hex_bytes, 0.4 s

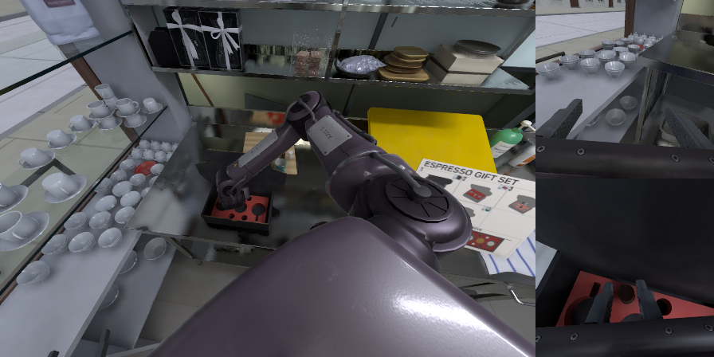R -140 658 435, -14 77 63, 98 0 22, 30. L -512 668 -62, -36 29 89, 93 4 36, 110. Base. Head -42 52. Camera 1576, 0 79 61, 100 0 0

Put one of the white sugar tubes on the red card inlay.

A4370A45694985F696BA2800800800800800800000800800800800800
